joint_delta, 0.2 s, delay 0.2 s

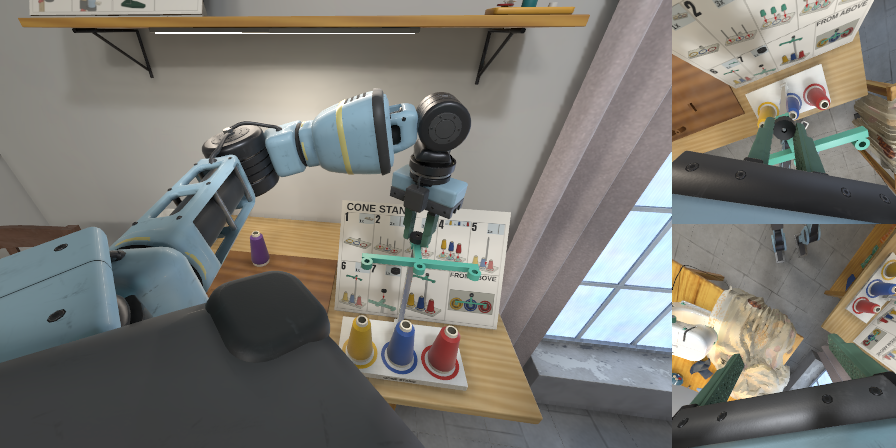R joints 127 33 -74 96 -65 115 -108, 402 -159 498, 0 0 -100, 0 100 0, 110. L joints 109 54 -82 99 94 -102 -125, 477 315 320, 1 1 -100, 18 -98 -1, 26. Torso joints 494. Base. Head 53 34. Camera 99 70 636, 50 66 -56, 80 -61 0

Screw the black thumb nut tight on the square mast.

R500500500499500500500500 L499499500485497500491475 B500500500
